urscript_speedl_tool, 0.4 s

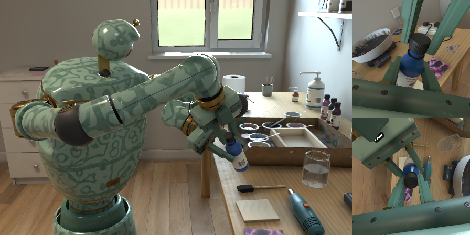R 128 312 800, 38 84 38, 81 -50 30, 25. L 152 364 821, 76 31 -57, -63 52 -57, 40. Camera 566, 0 31 95, 100 1 0

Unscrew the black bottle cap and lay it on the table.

speedl(in_tool([-0.001, 0.002, -0.002, 0.01, 0.01, -0.55]), a=5) # right
rq_move(211) # right
speedl(in_tool([0.000, 0.000, 0.000, 0.00, 0.00, 0.00]), a=5) # left
rq_move(177) # left
